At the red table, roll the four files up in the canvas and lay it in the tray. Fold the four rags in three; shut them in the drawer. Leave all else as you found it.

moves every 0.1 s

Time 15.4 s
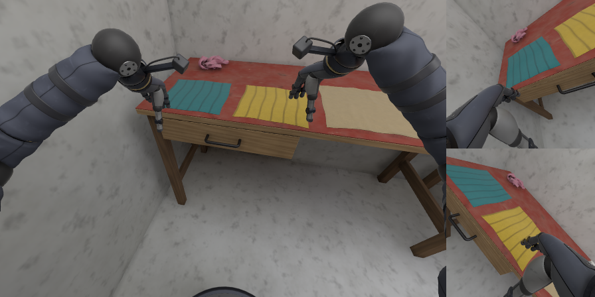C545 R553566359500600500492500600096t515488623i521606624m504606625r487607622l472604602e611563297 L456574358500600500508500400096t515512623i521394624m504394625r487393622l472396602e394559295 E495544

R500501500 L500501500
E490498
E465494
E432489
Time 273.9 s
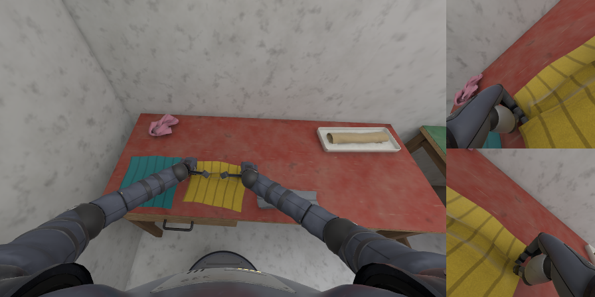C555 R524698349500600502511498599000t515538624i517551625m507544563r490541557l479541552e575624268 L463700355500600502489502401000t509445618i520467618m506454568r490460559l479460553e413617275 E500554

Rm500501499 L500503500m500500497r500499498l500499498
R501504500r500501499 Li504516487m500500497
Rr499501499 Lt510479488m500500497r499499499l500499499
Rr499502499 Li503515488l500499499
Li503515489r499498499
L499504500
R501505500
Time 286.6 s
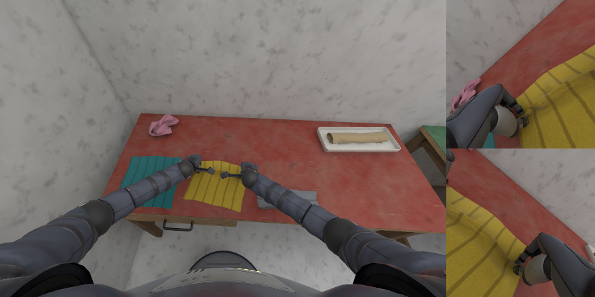C555 R524698348500600502511498599000t515538624i517551625m507545563r490543556l478542551e575624268 L469698358500600502489502401000t516463624i517449625m506456567r491460560l479461554e417617278 E500554

Lm500500497r500499498l500499498
Lm500500497
Lm500499498r499499498
Lr499499499l500499499
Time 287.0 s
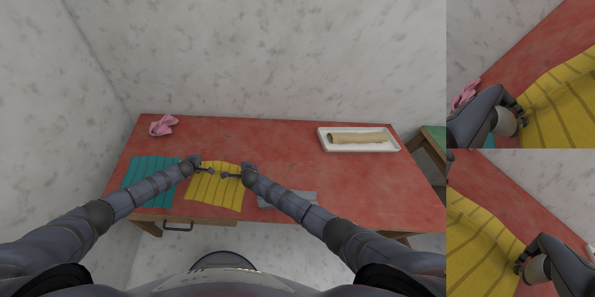C555 R524698348500600502511498599000t515538624i517551625m507545563r490543556l478542551e575624268 L469698358500600502489502401000t516463624i517449625m506456563r490459557l479459552e417617278 E500554

Lm500499499
Lr500498499l500499499
hold
hold
L499505499
hold
L499504499
R500502501
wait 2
R500498499500501500500 L499501498499501500500t504466483i507533480
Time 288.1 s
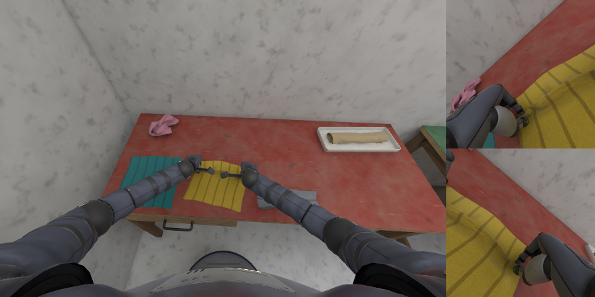C555 R524698349500600502511499599000t515538624i517551625m507545563r490543556l478542551e575624268 L469698358500600502489502401000t516463624i517449625m506455563r490457556l478459551e417617278 E500554

R499493497500502500500 L499498497499502500500t504464481i507535478
R498490496500503500500 L498494497500503501500i508536478
R498488494500504500500 L499490496500504500500
R499488494500504499500 L499489495500504500500t505463481
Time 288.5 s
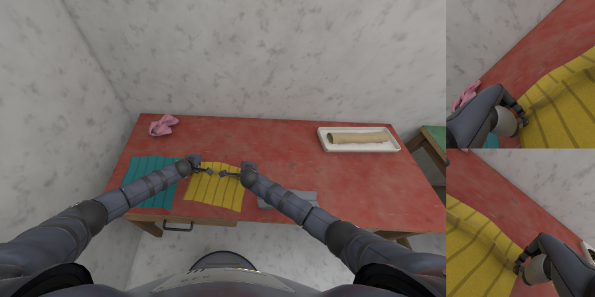C555 R523693346500600501516499599000t515538624i517551625m507545563r490543556l478542551e576625266 L468695356500600502484502401000t516463624i517449625m506455563r490457556l478459551e414616277 E500554

R499488494500504499500 L499489495500504500500
R498488494500504500500 L498490495500503500500i508536477
R498489493500503500500 L498491494500503500500
R498490491500502500500 L498492493500503500500t505463480
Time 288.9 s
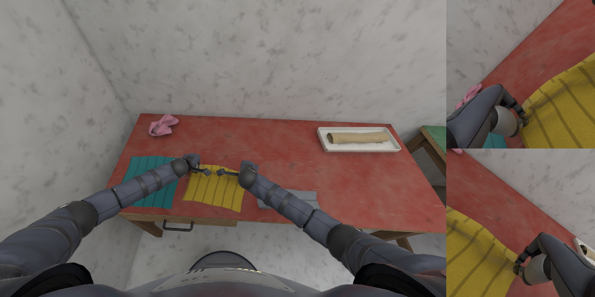C555 R522687343500600502521498598000t515538624i517551625m507545563r490543556l478542551e576625264 L467690354500600502479502402000t515463624i517449625m506455563r490457556l478459551e409614276 E500554

R498490490501501500500 L499492492
R498491489501501500500 L498493490
R497493488 L498494490
R497494488501500499500 L497494490501500500500
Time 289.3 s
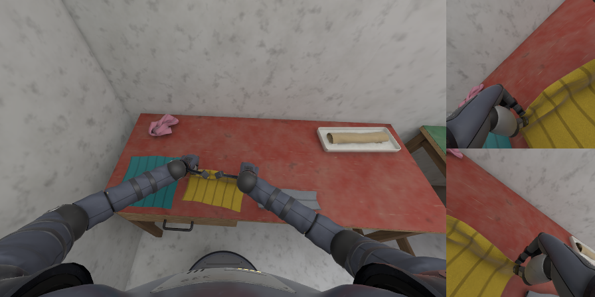C555 R521683339500600503522497598000t515538624i517551625m507545563r490543556l478542551e578626261 L466686350500600502478502402000t515463624i517449625m506455563r490457556l478459551e405613274 E500554

R497495488502500499500e505500495 L498495490502500499500
R497496486503500499500 L497497488504500499500
R497497485505500499500 L497499488505500499500
R496499485507500499500 L497500487506500499500
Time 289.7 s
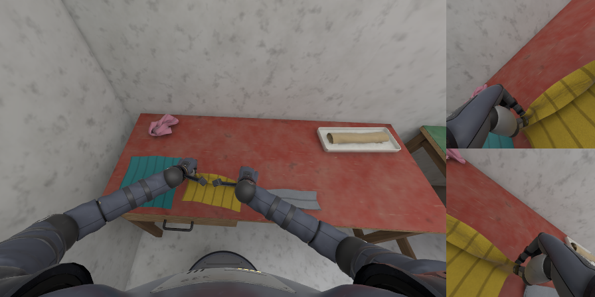C555 R520681333502600509522491597000t515538624i517551625m507545563r490543556l478542551e579627258 L465685345502600509478509403000t515463624i517449625m506455563r490457556l478459551e401614268 E500554

R496501485507500498500 L497500487507500498500
R496502484508500498500 L498501486508500498500e493504480
R496502484508500498500 L497502487509500498500
R497504485509500498500 L497503487509500498500
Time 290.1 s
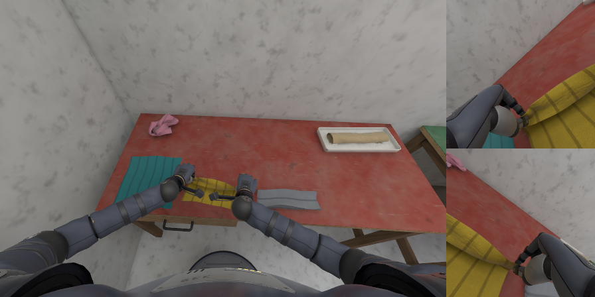C555 R518681326505598521521478595000t515538624i517551625m507545563r490543556l478542551e580628251 L464685340504598521479521405000t515463624i517449625m506455563r490457556l478459551e398616259 E500554

R497506485510500498500t505537480 L497505487509500498500
R497508485510500498500 L498506487510500498500
R497508486510500498500 L498508488511500498500
R497509487511500497500 L497509488511500498500
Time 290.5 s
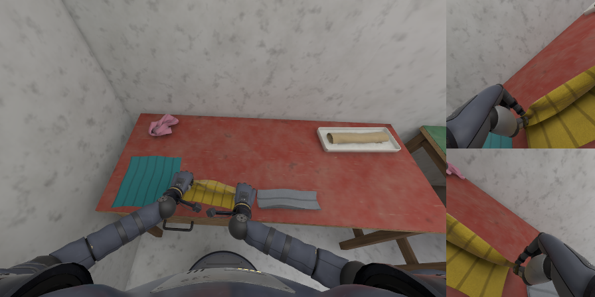C555 R517684321508593536520463591000t515538624i517550625m507545563r490543556l478542551e579629245 L463687335507593535480536409000t516463624i517449625m506455563r490457556l478459551e399620247 E500554

R497510487511500497500i508465478 L497509489511500497500
R497512488510500498500 L498509489511500497500e514510470
R498513488510500498500 L498509489511500498500
R498513489510500498500 L497510490510500499500
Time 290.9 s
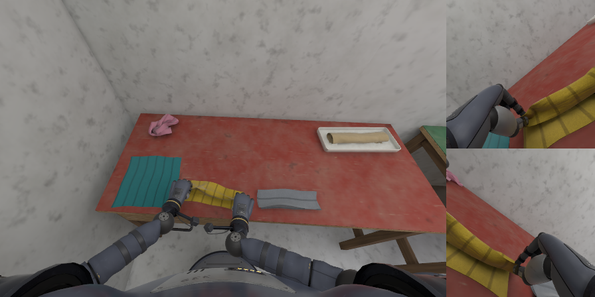C555 R516689316511586550519448584000t515538624i517550625m507545563r490543556l478542551e576631240 L462690330511586549481551416000t516463624i517449625m506455563r490457556l478459551e405624234 E500554

R498513490509500498500 L497511490509500499500
R498513491508500498500 L498511491509500498500
R498512492508500498500 L499510492509500498500
R498510494506500499500 L499507495507500498500
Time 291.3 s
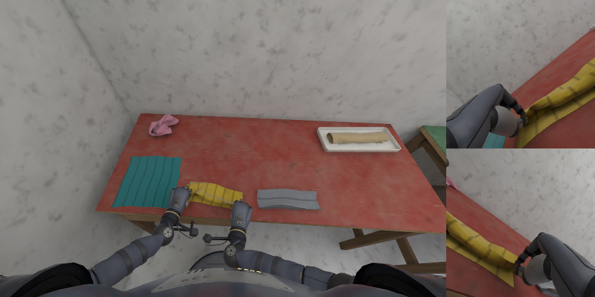C555 R516693312514578561517438577000t515538624i517550625m507545563r490543556l478542551e571632239 L461694327513579560483561423000t516463624i517449625m506455563r490457556l478459551e407625231 E500554

R499507496504500499500 L499504497505500499500
L500502498
R500502499501500500500
hold
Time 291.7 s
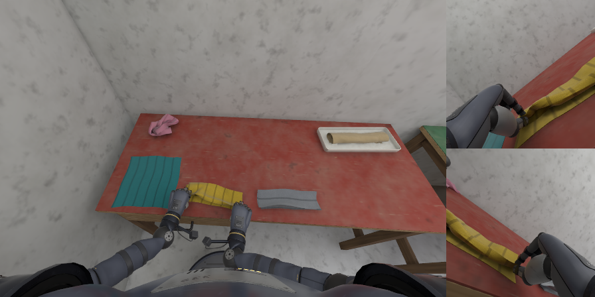C555 R515694312514576563517436575000t515538624i517550625m507545563r490543556l478542551e569632238 L461695326513577562483564425000t516463624i517449625m506455563r490457556l478459551e407625232 E500554

L500501500
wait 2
R500500500t505534483i507469482m500500501r500500501 Lt504466483i507533481m500500501l500500501
Rt502519492i503485492m500499505r500498503l501498503 L500500499t502481492i503517492m500501505r500501502l500500503
R501500499t500501499i499505499m500501507r500497505l501498506 L500499499t500499499i500496499m500501509r500502507l501502507
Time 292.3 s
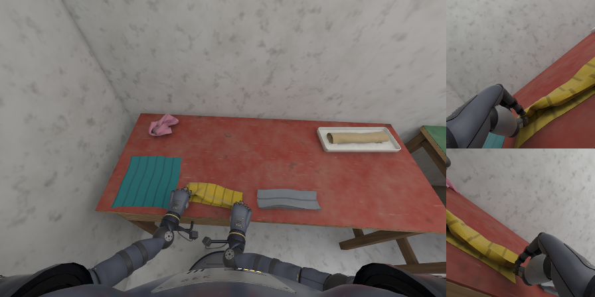C555 R515694312514577563517436575000t515537624i517551625m507544566r490542558l479541553e569632238 L461695326513577562483564425000t516463624i518449626m506456566r490458557l478459553e407625232 E500554

R500500499t500494500i498512500m500499509r500498509l501498507 L499499499t499506500i498488500m500499508r500502509l500502504
R500500499t500492500i498512500m500499507 L499499499t499507500i497488499m500500506l500501503
R500499499r500500504l500499503 L500499498t499508501i497489500m500500502r500500504l500500502
Rt500497500i499503500r500500502 Lt500503500i499496500m500501501
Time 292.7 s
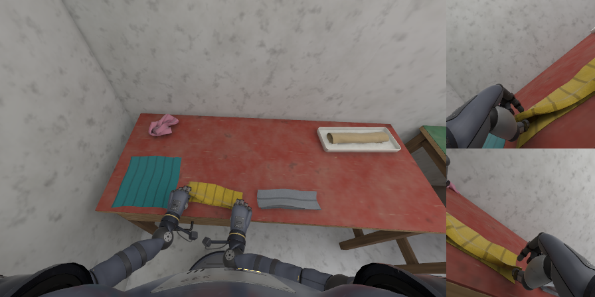C555 R515693311514577563517436575008t515531624i515563625m507544574r490540565l479539559e570632238 L461694325513577562483564425009t515470624i515436625m507456573r490460566l478460558e406625231 E500554

L500499499t500500501i500500501m500501501
R500500500t500501500i500499500 Lt500499500l500500501
Lt500499500i500502500
hold
Ll501500501
R500501499t500494500i499506500 Lt500504500i500496500
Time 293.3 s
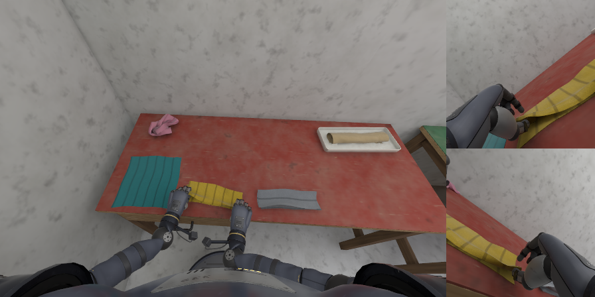C555 R515693311514577563517436575007t515531624i515562625m507544574r490540566l478539559e570632238 L461694325513577562483564425007t515469624i515438625m507457574r490460566l478461559e406625231 E500554

R500499498t500489500i499511500 L500498498t500511500i500489500e500500495
R499497496i500510500e503499501 L499495496e498498492
R499493494 L498492492e495496490
R498490492 L498489490e493495488
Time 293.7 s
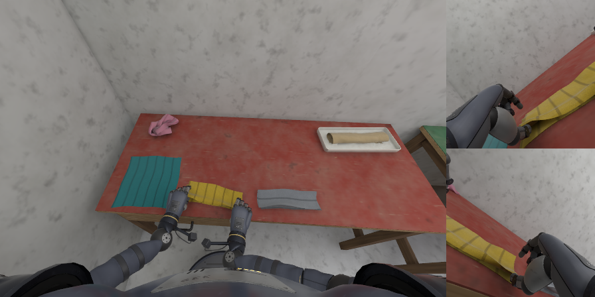C555 R515691310514576563517436575022t515521624i515573625m507544574r490540566l478539559e571632238 L461691323513577562483564425022t515479624i515427625m507457574r490460566l479460559e405624228 E500554

R498488492497499500500 L498486491498500500500
R499485494495499501500 L499484494495499501500
R500483497493499501500 L500482497493498501500
R500482499492498502500 L501481499492497501500
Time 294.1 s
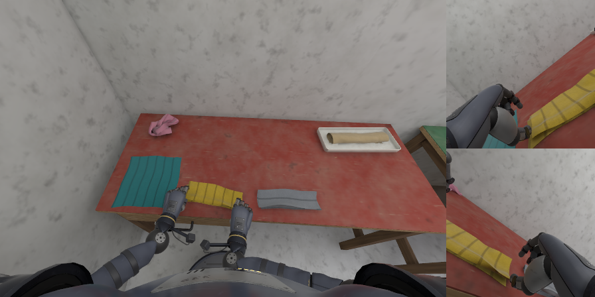C555 R514685307513581558516441579023t515520624i515573625m507544574r490540566l478539559e576631235 L460684320512581557484558420023t515480624i515427625m507457574r490460566l479460559e403622221 E500554

R501481500491497502500 L501481500491497502500
R501482500491497502500 L501481500491498502500
R500484500492498501500 L500483500492498502500
R500487500493498501500 L499488500493498502500
